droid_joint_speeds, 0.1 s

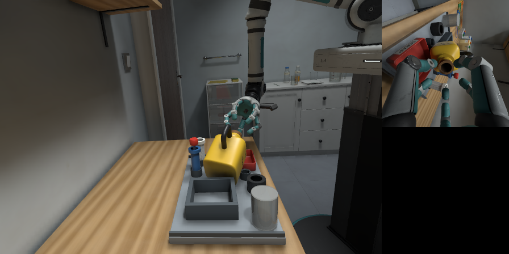R joints 40 57 122 91 67 -125, 488 -58 156, 61 69 -39, 76 -36 54, 64, tips 0 -40 147, 38 -12 147, 24 32 147, -23 32 147, -38 -12 146. Torso joints 814. Camera 803 677 415, -17 -94 -30, -97 21 -9

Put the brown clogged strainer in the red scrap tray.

[-0.26, 0.09, -0.06, 0.27, 0.00, -0.04, 0.59, 0.000, 0.000, 0.000, 0.000, 0.000, 0.000, 0.000, 0.000, 0.000, 0.000, 0.000, 0.000, 0.000, 0.000, 0.000, 0.000]
